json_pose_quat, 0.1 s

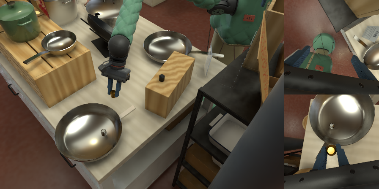R 838 -835 187, 38 -16 -91, -40 -92 0, 25. L 437 -86 385, 0 0 -100, 0 -100 0, 110. Camera 1481 -692 950, -64 -2 -77, -2 100 -1
{"right": {"position": [0.838, -0.835, 0.187], "rotation": [0.041, 0.957, -0.200, 0.208], "gripper": 0.025}, "left": {"position": [0.437, -0.086, 0.385], "rotation": [0.001, -1.000, 0.000, 0.001], "gripper": 0.110}}

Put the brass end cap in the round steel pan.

{"right": {"position": [0.857, -0.878, 0.158], "rotation": [0.044, 0.955, -0.203, 0.212], "gripper": 0.000}}
